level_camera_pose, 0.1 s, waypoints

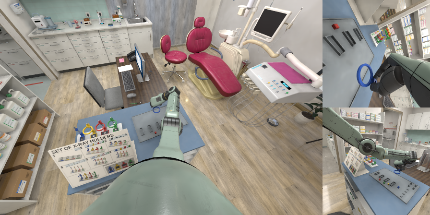R -58 784 671, -20 87 46, -94 -3 -35, 3, tips 19 39 149, 22 71 151, 8 53 84, -14 49 74. Base. Camera 885, 0 77 64, 100 0 0
R485696418480587546406497465003t500500500i500500500m500500500r500500500 B500500500

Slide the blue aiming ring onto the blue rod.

R485695418481587546406497467000t501505499i501495499m500500501
